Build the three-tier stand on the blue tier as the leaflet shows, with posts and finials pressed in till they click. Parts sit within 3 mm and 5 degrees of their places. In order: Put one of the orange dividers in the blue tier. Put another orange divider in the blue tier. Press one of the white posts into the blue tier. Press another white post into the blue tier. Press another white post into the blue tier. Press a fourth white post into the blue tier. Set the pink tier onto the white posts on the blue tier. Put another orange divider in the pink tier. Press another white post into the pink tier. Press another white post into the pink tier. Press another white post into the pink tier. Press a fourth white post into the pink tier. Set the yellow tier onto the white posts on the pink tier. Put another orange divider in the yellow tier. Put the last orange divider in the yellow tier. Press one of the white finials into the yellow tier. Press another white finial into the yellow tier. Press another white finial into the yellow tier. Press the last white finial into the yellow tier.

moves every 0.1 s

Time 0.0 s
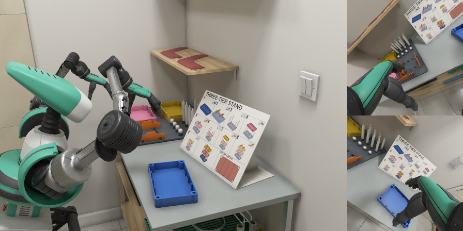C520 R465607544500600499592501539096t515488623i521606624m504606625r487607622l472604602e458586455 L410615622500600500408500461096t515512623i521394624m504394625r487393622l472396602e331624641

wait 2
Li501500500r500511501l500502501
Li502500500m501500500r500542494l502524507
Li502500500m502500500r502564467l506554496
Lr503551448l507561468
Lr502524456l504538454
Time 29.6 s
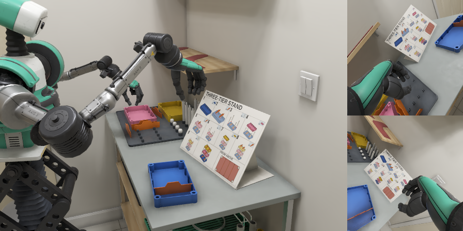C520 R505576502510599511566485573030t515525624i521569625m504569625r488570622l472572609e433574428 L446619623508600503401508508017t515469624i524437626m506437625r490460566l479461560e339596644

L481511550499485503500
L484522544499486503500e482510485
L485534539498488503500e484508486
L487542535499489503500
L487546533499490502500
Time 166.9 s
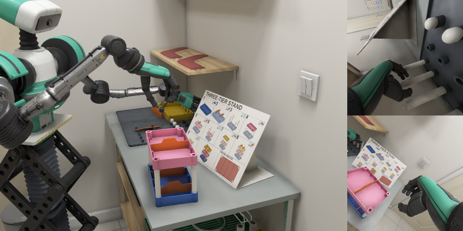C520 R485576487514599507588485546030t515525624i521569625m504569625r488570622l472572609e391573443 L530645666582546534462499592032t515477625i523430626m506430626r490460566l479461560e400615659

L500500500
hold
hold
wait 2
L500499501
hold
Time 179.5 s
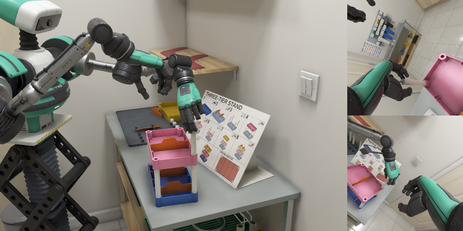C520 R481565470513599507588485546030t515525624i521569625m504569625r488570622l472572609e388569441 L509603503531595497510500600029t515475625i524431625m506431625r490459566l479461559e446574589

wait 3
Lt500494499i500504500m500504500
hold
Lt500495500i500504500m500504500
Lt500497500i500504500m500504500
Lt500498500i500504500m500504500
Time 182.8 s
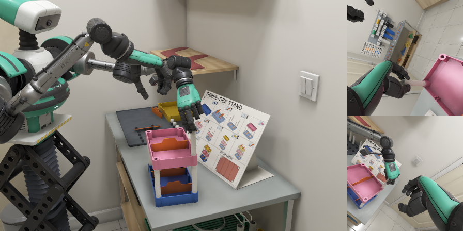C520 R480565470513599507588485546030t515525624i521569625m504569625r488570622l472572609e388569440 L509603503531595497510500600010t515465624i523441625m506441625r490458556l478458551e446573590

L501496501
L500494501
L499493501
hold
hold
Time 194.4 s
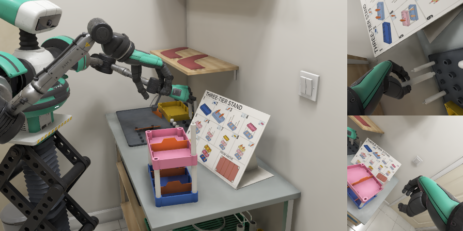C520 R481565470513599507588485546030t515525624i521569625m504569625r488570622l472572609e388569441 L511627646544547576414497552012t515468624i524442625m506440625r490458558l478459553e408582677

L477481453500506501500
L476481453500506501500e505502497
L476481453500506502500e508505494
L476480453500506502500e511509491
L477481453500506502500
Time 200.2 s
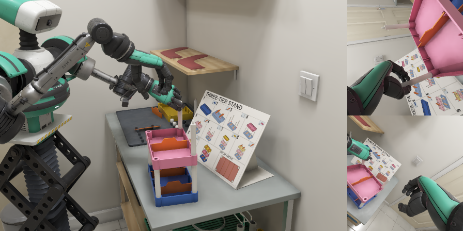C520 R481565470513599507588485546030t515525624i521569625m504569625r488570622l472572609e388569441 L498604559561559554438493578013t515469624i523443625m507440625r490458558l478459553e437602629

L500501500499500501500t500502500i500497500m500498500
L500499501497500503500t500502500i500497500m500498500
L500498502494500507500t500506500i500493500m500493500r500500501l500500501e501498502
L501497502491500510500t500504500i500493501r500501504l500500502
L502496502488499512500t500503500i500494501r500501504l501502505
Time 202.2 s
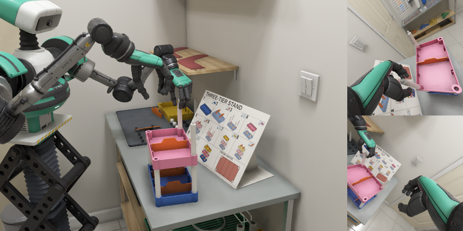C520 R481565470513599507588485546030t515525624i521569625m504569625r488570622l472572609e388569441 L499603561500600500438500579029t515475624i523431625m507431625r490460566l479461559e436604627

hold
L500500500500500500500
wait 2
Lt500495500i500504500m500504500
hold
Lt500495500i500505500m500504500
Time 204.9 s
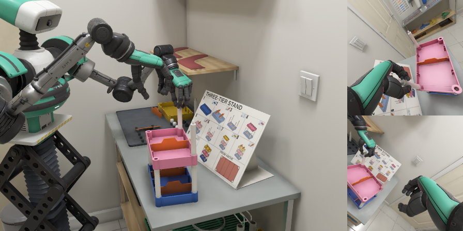C520 R481565470513599507588485546030t515525624i521569625m504569625r488570622l472572609e388569441 L499603561500600500438500578014t515469625i524443624m506437626r490460561l479461555e436604627

Lt500505500i500493501m500495500r500500502l500500502
Lt500504500i500492501m500497500
Lr500499503l500500503
Li500497500r500500502
Lr500500502l500500502
Li500499500
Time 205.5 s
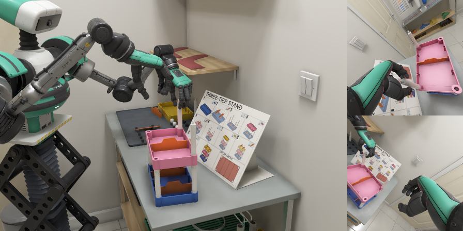C520 R481565470513599507588485546030t515525624i521569625m504569625r488570622l472572609e388569441 L499603561500600500438500578024t515473625i524434625m506433626r491460565l479461559e436604627

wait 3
L501500501
hold
L501499501
Lr500500501
hold
L500500500
hold
hold
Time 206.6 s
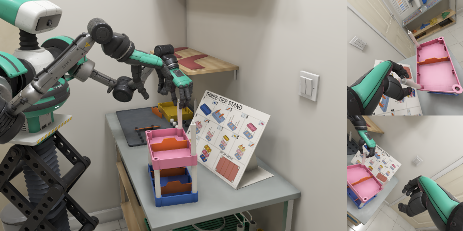C520 R481565470513599507588485546030t515525624i521569625m504569625r488570622l472572609e388569441 L499603561500600500438500578025t515473625i524434625m506433626r491460566l479461560e436604627

Lt500494500i500505500m500506500
hold
Li500505500m500506500
Lt500495500i500505500m500506499
Lt500495500i500505500m500506499
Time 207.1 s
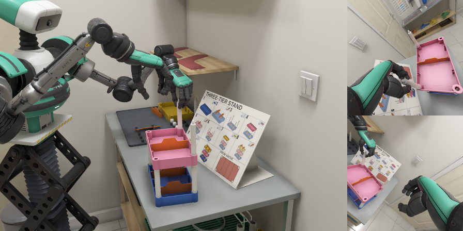C520 R481565470513599507588485546030t515525624i521569625m504569625r488570622l472572609e388569441 L499603561500600500438500578012t515468625i524440626m506440626r491460566l479461560e436604627

Lt500500499i500505500m500501500
Lt500494498i499502499m500502499r500500499
Lt501488496i499503498m500504497r500500497l500500498
Lt501486496i499503498m500505497l501500497
Lt501490497r500500497
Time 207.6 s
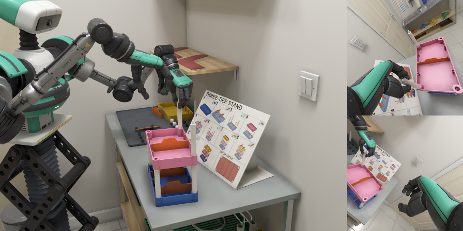C520 R481565470513599507588485546030t515525624i521569625m504569625r488570622l472572609e388569441 L499603561500600500438500578011t515466624i524440625m507441625r491460564l479461557e436604627

Lr500500497l501499497
hold
Lr499500497l500500498
Lt501490497r499500497l500500498
Ll500500498
L500500500t501485495i499507497m499508497r500499498l500499498
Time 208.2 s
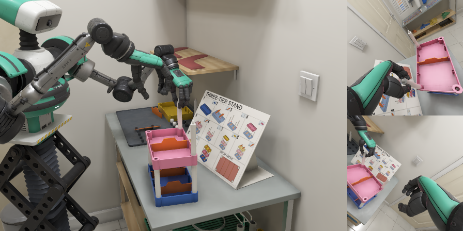C520 R481565470513599507588485546030t515525624i521569625m504569625r488570622l472572609e388569441 L499603561500600500438500578011t516466624i524440625m507441625r490460559l479460553e436604627

L500502500t501484495i499508498r500499498l500499498
L500504500t501483494i498508497
L499506500r500499499
L499508501t502481494i498509497m500509496l500499499
L500510501t502481493m500510496r500499499
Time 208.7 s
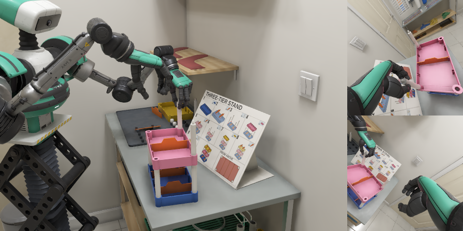C520 R480565470514599507588485546030t515525624i521569625m504569625r488570622l472572609e388569441 L499603561501600499438501578009t515465624i523441625m506441625r490459557l478459551e436605628

L501512501r500499499
L501514501r500499499
hold
hold
L500510500
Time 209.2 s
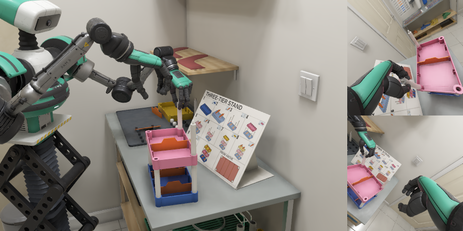C520 R480565470514599507588485546030t515525624i521569625m504569625r488570622l472572609e388569441 L499604561502600499438502578009t515465624i524441625m506441625r490458556l478458551e435605628

L500504500
L500499500
L500496500
L499495500
L499494501
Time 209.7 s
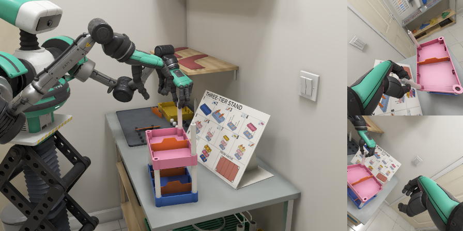C520 R481565470513599507588485546030t515525624i521569625m504569625r488570622l472572609e388569441 L499603561500600500438500578009t516465624i524441625m507441626r490458556l478458551e436604627

L499494501
hold
hold
hold
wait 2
L499502500t501490497i499505498m500505498
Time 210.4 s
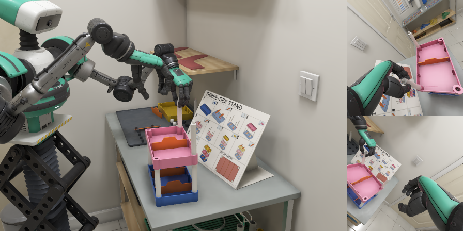C520 R481565470513599507588485546030t515525624i521569625m504569625r488570622l472572609e388569441 L499602561500600500438500578009t516465624i524440625m507441626r490458556l478458551e437604627

L499505500t500501500i500501500m500501500
Li500499500m500499500
L500501500t500501500i500498500m500498500
Lt500501500i500497500m500497500
Lt500502500i500497500m500497500
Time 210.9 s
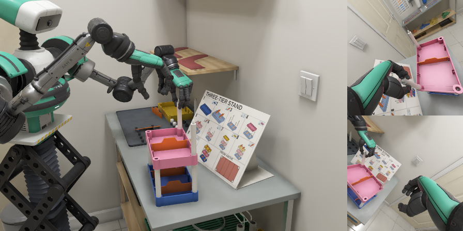C520 R481565470513599507588485546030t515525624i521569625m504569625r488570622l472572609e388569441 L499603561500600500438500578015t515468624i524438625m507439626r490458556l478458551e436604627

Lt500508500i500492500m500491500r500500503l501502502
Lt500509500i500492500r500501504l500501503
Lt500506500r500502507l501502506
L500497500l500500504
L500492500r500500504l500500502
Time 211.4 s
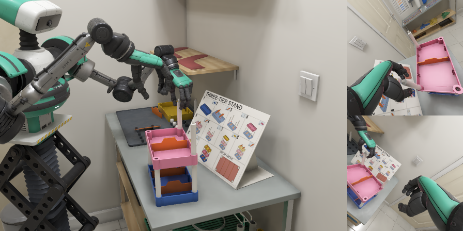C520 R481565470513599507588485546030t515525624i521569625m504569625r488570622l472572609e388569441 L499603561500600500438500578032t515477624i524430626m507430626r490460562l479460556e436604627

L500483500r500500502l500500502
L499476502r500500502
L497471508501501498500r500500502
L494471518503501495500l500500501
L491475532505502491500
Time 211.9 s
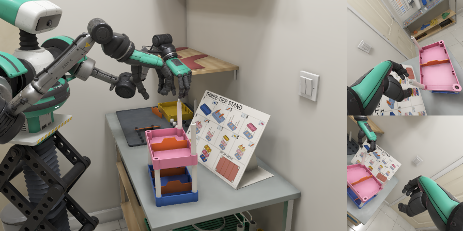C520 R481565470513599507588485546030t515525624i521569625m504569625r488570622l472572609e388569441 L498591565504600502439501579032t515477624i524429626m507430626r490459566l478460558e439599628

L488481542507503488500
L486484549508504487500l501501501
L485485551508504487500
L485485551508504486500
L485486550509503486500
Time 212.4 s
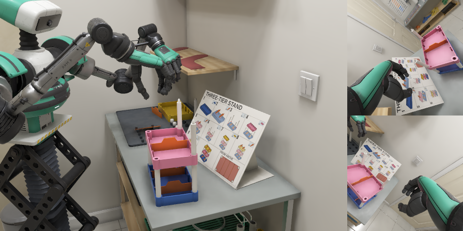C520 R481565470513599507588485546030t515525624i521569625m504569625r488570622l472572609e388569441 L492582589527595513444504583032t515477624i524429626m507430626r490459566l479461559e432598646

L485487550509503486500
L486492549509504487500
L487505543509504487500
L489520535509504486500
L491537527509503485500
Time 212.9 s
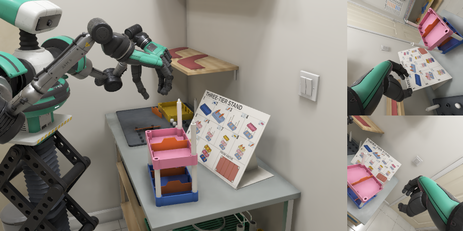C520 R481565470513599507588485546030t515525624i521569625m504569625r488570622l472572609e388569441 L486582611551583525451504587032t515477624i524429626m507430626r490459566l479461559e413602663

L492548522509503485500e434541499
L492553519510503486500e427541490
L492554519510503486500e423532486
L491555519510504485500
L492555520509504486500
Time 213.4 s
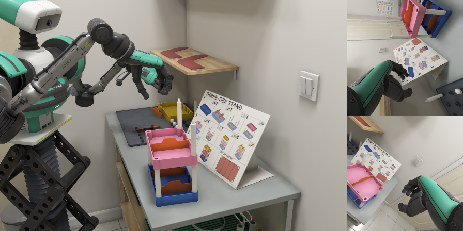C520 R481565470513599507588485546030t515525624i521569625m504569625r488570622l472572609e388569441 L483606621572561532458503591032t515477624i524429626m507430626r490459566l479461559e376620659

L498550521509503487500
L508544521507502489500
L522535521504502493500
L534527522502501497500
L542521523
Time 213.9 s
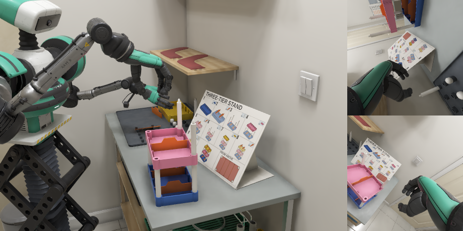C520 R480565470514599507588485546030t515525624i521569625m504569625r488570622l472572609e388569441 L488625631582546534462500592032t515477624i524429626m507430626r490459566l479461559e363619658

L544518524
L545517523e539493512
L545517522e540492510
L544516521499501500500e540490509
L539514520e536489508
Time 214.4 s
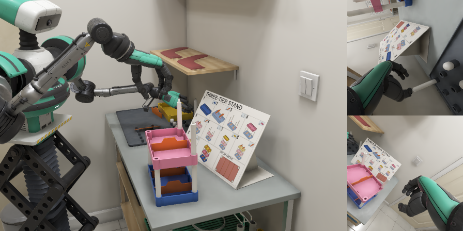C520 R481565470513599507588485546030t515525624i521569625m504569625r488570622l472572609e388569440 L513636645582546534462499592032t515477624i524429626m507430626r490459566l479461559e383615664

L530510515e527490505
L519506509e518493502
L508502504
hold
L500499499
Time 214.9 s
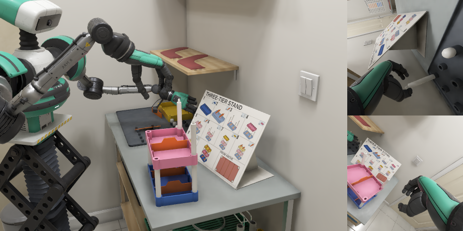C520 R481565470513599507588485546030t515525624i521569625m504569625r488570622l472572609e388569441 L521640650582546534462499592032t515477624i524429626m507430626r490459566l479461559e391612665

hold
hold
hold
hold
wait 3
L500500499
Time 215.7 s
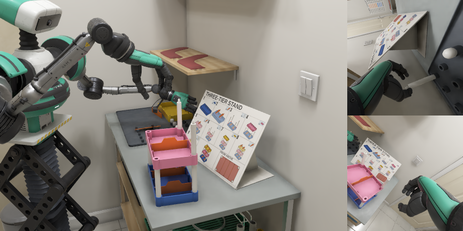C520 R481565470513599507588485546030t515525624i521569625m504569625r488570622l472572609e388569440 L522639649582546534462500592032t515477624i524429626m507430626r490459566l479461559e391612665

hold
hold
hold
L503501501500499499500
L507503502
L512505504
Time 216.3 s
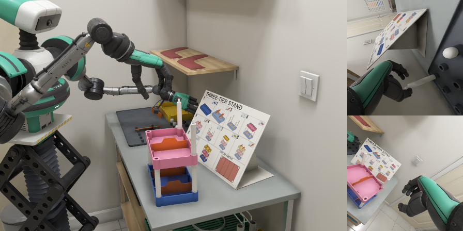C520 R481565470513599507588485546030t515525624i521569625m504569625r488570622l472572609e388569440 L524640650582545535461500592032t515477624i524429626m507430626r490459566l479461559e392612665

L517506506
L518509506
L517509506
L513507504
L508504503
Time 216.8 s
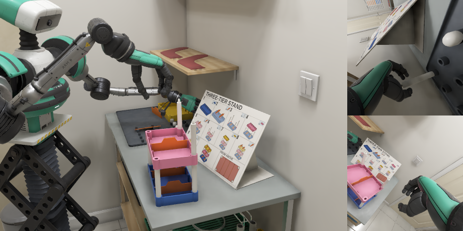C520 R481565470513599507588485546030t515525624i521569625m504569625r488570622l472572609e388569441 L532644653582545535461500592032t515477624i524429626m507430626r490459566l479461559e400612662

L504502501
L501500501
hold
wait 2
Lt500495500i500506500m500506500
hold
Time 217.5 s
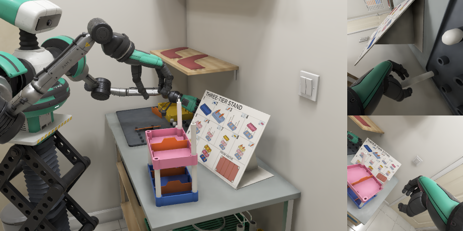C520 R481565470513599507588485546030t515525624i521569625m504569625r488570622l472572609e388569440 L532645653582545535461500592027t515474624i524432626m507433626r490459566l479461559e401612661

Li500506500m500506500
Lt500496500i500506500m500506499
Lt500496500i500506500m500506499
Lt500496500i500506500m500506500
Lt499496500i500506500m500505500
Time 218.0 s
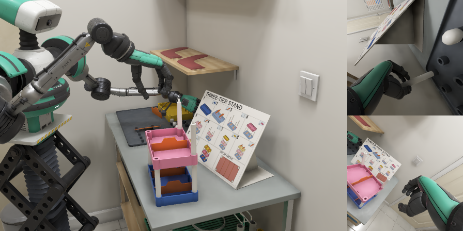C520 R481565470513599507588485546030t515525624i521569625m504569625r488570622l472572609e388569441 L532645653582545535461500592014t515470625i524441626m507440626r490459566l479461559e401612661

Lt499501500i500506500m500499500
Li499507499m500499499
Lt500493499i499502499m499504499
Lt501487497i499502498m499506498r500500497l500500498
hold
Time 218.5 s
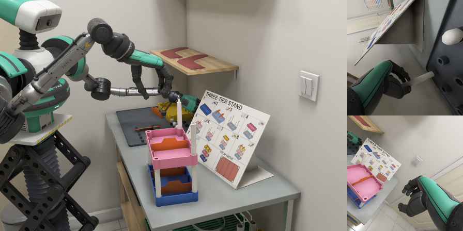C520 R481565470513599507588485546030t515525624i521569625m504569625r488570622l472572609e388569440 L532645653582545535461500592011t515469625i524444625m506442626r490459564l479461558e401612661

Lt501490497i499504499m500506498l501500497
Lr500500497
Ll501500497
Lr500500497
hold
Lr499499497l500499498
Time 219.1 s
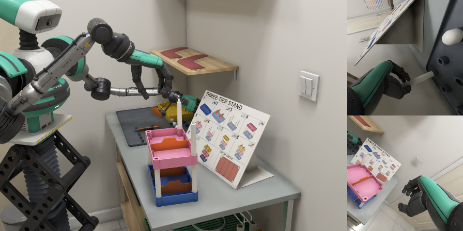C520 R481565470513599507588485546030t515525624i521569625m504569625r488570622l472572609e388569440 L532645653582545535461500592010t515469624i524444626m506442626r490459560l479461554e401612661

hold
L500500501
Lr500499499l500499499
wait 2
L500498500
L500495500
L500490501
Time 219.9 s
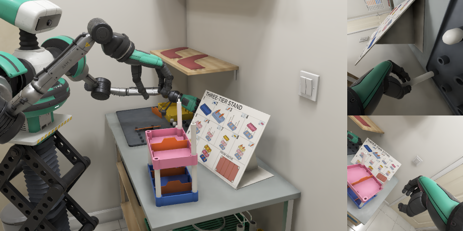C520 R481565470513599507588485546030t515525624i521569625m504569625r488570622l472572609e388569440 L532644653582545535461500592010t516469624i524444626m506442626r490458558l479459552e401612662

L499485500
L494480495500502500500
L488477487500504500500t500492498m500507497
L479474478500507500500
L473472471500510500500
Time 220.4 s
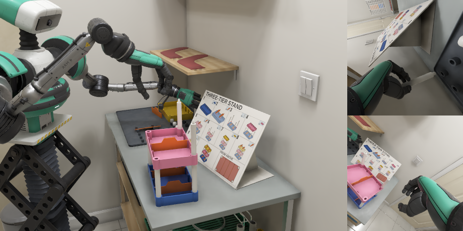C520 R481565470513599507588485546030t515525624i521569625m504569625r488570622l472572609e388569441 L528634648584545531466500594010t516469625i524445626m507442626r490458558l479459552e397609666

L469471467501512500500
L468472465501512500500
L468472464500512500500
L469472464500512500500
L469471465500512500500t499491498i500502499
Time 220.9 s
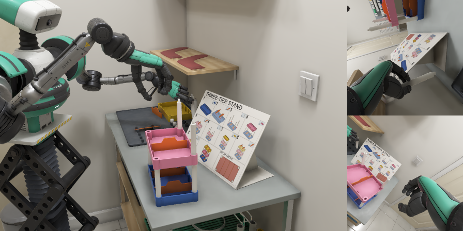C520 R481565470513599507588485546030t515525624i521569625m504569625r488570622l472572609e388569441 L511620630588545513486499599010t516469625i524445626m507442626r490458558l479459552e388603673

L469471465500512500500
L468472465500512501500
L468472464500512501500
L469472464500512500500
L469471464500512500500
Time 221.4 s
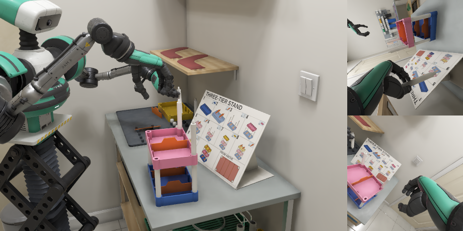C520 R481565470513599507588485546030t515525624i521569625m504569625r488570622l472572609e388569441 L497607612589546497504498600010t515469625i524445625m507442626r490458558l479459552e384600676

L469471464500512500500
L469471464500512500500
L469472464500512500500
L469472464500512501500
L473475462500512500500
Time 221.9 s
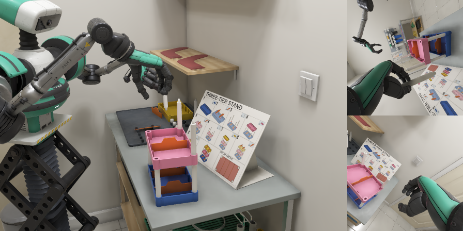C520 R481565470513599507588485546030t515525624i521569625m504569625r488570622l472572609e388569441 L479591591586546477527498596010t515469625i524445625m507442626r490458558l479459552e388596678

L478480460500513500500
L487489461500512500500
L495497464500511500500
L500502468500509500500e530483495
L502505463499510500500e535523477
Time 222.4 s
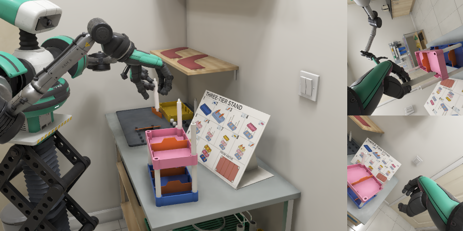C520 R481565470513599507588485546030t515525624i521569625m504569625r488570622l472572609e388569441 L472587572580547462544496590010t515469625i524445625m507442626r490458558l479459552e402581679

L503507453499513501500e543547459
L502508445500515501500
L502507443501516500500
L502508444500515500500
L502508445500515500500
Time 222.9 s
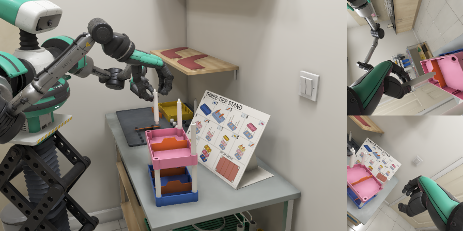C520 R481565470513599507588485546030t515525624i521569625m504569625r488570622l472572609e388569441 L474591546568547444565497576010t515469625i524445625m507442626r490458558l479459552e423600656

L502508446500515500500
L502507446500515500500
L503508445500515501500
L503508445500514500500
L503508447500514500500
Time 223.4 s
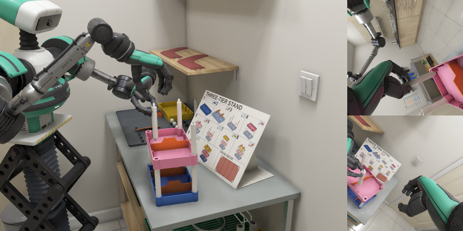C520 R481565470513599507588485546030t515525624i521569625m504569625r488570622l472572609e388569441 L475595517551548429582496557010t515469625i524445625m507442626r490458558l479459552e436603630

L503508450500513500500
L502506460500511501500
L501504472500507501500
L501502486499503500500
hold
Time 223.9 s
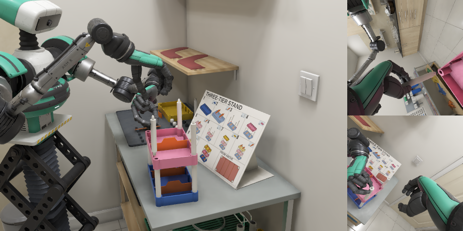C520 R481565470513599507588485546030t515525624i521569625m504569625r488570622l472572609e388569441 L475598499539549422590496542010t515469625i524445625m507442626r490458558l479459552e440600611

hold
L500499501500500500500
hold
hold
hold
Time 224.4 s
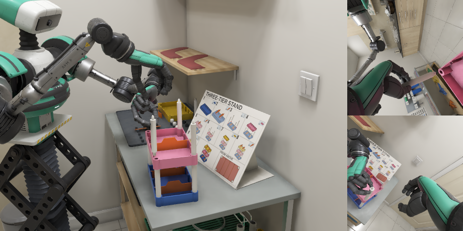C520 R481565470513599507588485546030t515525624i521569625m504569625r488570622l472572609e388569441 L475598499539549422590496542010t515469625i524445625m507442626r490458558l479459552e440600611

hold
L501502501501500499500
L502505502502500499500
L502506503502500499500
L501505503502500499500
hold
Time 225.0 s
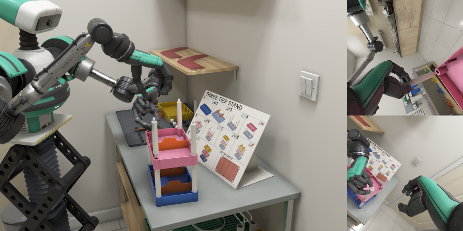C520 R481565470513599507588485546030t515525624i521569625m504569625r488570622l472572609e388569441 L476600500539550423590494542010t515469625i524445625m507442626r490458558l479459552e440600612

hold
L500500500
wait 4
L499500500
L500501500501500501500
L500503500
L500503500
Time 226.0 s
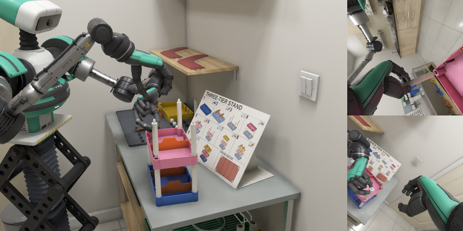C520 R481565470513599507588485546030t515525624i521569625m504569625r488570622l472572609e388569441 L476601500539551424590494542010t515469625i524445625m507442626r490458558l479459552e441600611

L499504500
L500504500
L500504500
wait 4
L500500501
hold
hold
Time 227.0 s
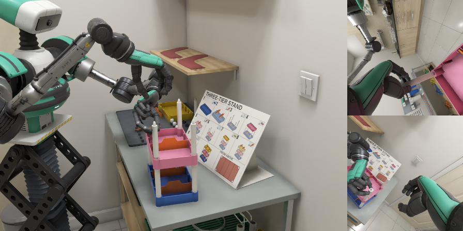C520 R481565470513599507588485546030t515525624i521569625m504569625r488570622l472572609e388569441 L476603500539551424590494542010t515469625i524445625m507442626r490458558l479459552e440601612

hold
L499501500
L499503500
L500505500
L500505500
hold
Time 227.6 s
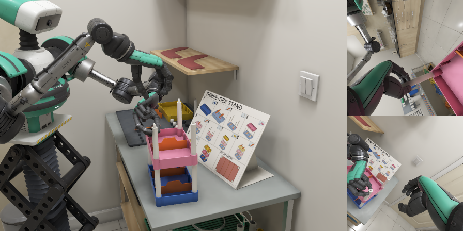C520 R481565470513599507588485546030t515525624i521569625m504569625r488570622l472572609e388569441 L476605500539551424590494542010t515469625i524445625m507442626r490458558l479459552e440602612

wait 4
Lt500496499i500501500m499504498
Lt501500500i500499500m500501500
L499500500t500501500m500499500
Lt500501500i500498500m500498500
Lt500502500i500497500m500497500
Lt500503500i500497500m500497500
